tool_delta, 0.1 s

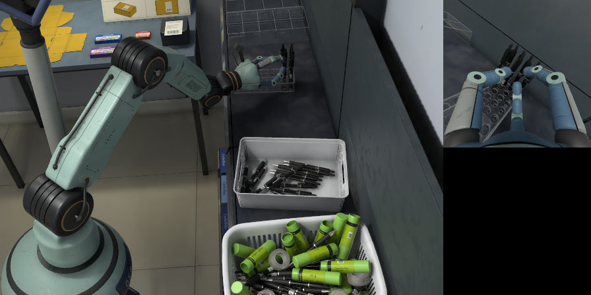R 105 910 1298, 89 0 46, 46 -1 -89, 25, tips 0 -21 146, 18 10 146, -18 10 146. Base. Camera 1012, -6 69 72, 100 8 0

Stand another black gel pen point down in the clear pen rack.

R506519476487498508501t500500500i501500499m500500500 B500500500
